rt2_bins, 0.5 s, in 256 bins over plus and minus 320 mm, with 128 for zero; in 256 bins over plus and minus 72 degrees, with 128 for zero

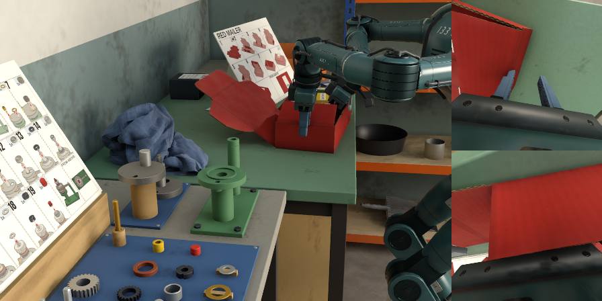R 430 -59 25, 58 1 -82, 1 100 2, 11. L 452 188 80, 6 -19 -98, 2 98 -19, 45. Base. Camera 310 1572 523, 23 -91 -34, -97 -24 -3

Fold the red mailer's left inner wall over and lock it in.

0 127 126 129 130 129 133 254 131 133 135 136 120 131 153 128 128 128
